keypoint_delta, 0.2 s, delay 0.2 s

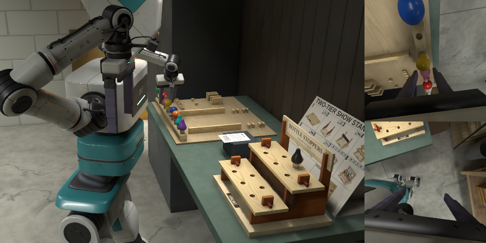R -153 414 1046, 0 100 0, -17 0 -99, 128. L -67 700 2025, -13 87 48, -97 0 -25, 50. Base. Camera 786, 1 37 93, 100 -2 0

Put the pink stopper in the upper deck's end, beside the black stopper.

R500500500 L497517509501501501501501501
